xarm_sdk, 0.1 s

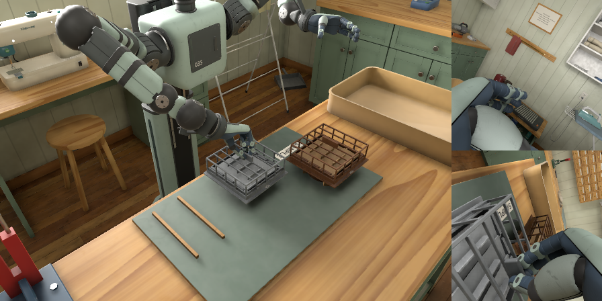R 465 -210 119, 40 9 -91, 9 99 14, 0, tips 12 33 104, 20 45 105, 5 46 105, -8 36 47. L 514 126 351, 70 -70 -12, -71 -70 -5, 81, tips 13 10 103, 18 -89 104, 3 -89 105, -11 -90 102. Base. Camera 928 -780 705, -54 58 -61, 75 66 -3
right.set_servo_cartesian([465.1, -210.3, 118.6, 171.2, 22.8, 171.3])
right.set_gripper_position(0)
right.move_thumb(12.4, 33.4, 103.9)
right.move_index(19.8, 45.0, 105.3)
right.move_middle(4.9, 46.1, 104.8)
right.move_ring(-8.4, 35.7, 46.9)
left.set_servo_cartesian([514.4, 126.1, 351.3, -157.3, -82.5, -68.1])
left.set_gripper_position(850)
left.move_thumb(12.6, 10.3, 103.3)
left.move_index(17.8, -89.0, 104.3)
left.move_middle(3.3, -89.5, 105.3)
left.move_ring(-10.6, -90.1, 102.1)
base.move(0.0, 0.0, 0.0)

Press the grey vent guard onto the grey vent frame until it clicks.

right.set_servo_cartesian([464.9, -210.2, 121.5, 171.2, 22.9, 171.3])
right.move_thumb(18.7, 70.3, 79.5)
right.move_index(14.7, 24.5, 94.3)
right.move_middle(3.8, 27.5, 93.3)
right.move_ring(-8.4, 35.7, 46.8)
left.set_servo_cartesian([514.0, 125.9, 351.5, -156.6, -82.5, -68.8])
base.move(0.0, -0.1, 0.0)
